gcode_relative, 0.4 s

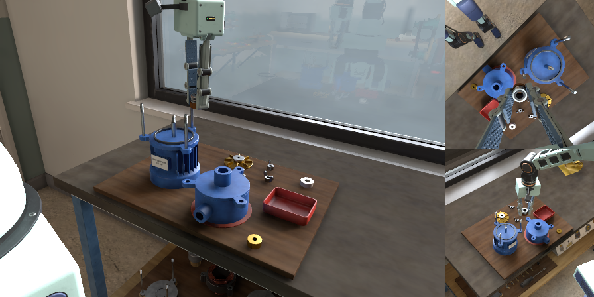R 463 214 244, 0 1 -100, 21 98 1, 28. Base. Camera 58 -273 423, 64 64 -42, 72 -69 4

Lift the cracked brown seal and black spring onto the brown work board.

G91 G1 X-4.3 Y-107.8 Z-36.3 A-0.2 B-0.3 C-7.0 S18.6
